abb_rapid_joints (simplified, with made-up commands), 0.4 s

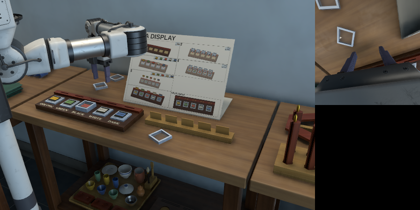R joints 31 89 -94 102 88 -87 73, 713 175 878, -1 0 -100, -2 -100 0, 66. Torso joints 652. Base. Camera -128 -781 1377, 70 54 -46, 59 -80 -4
MoveAbsJ [30.8,88.7,-93.5,102.2,88.3,-87.1,72.7], v10, fine, tool0;
g_MoveTo 65.8;
Set_torso [652.4];
Set_base [0.0,0.0,0.0];

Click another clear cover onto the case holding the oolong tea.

MoveAbsJ [17.2,88.4,-92.9,76.3,89.0,-86.9,66.0], v300, fine, tool0;
Set_torso [649.4];
Set_base [-0.1,0.1,0.0];
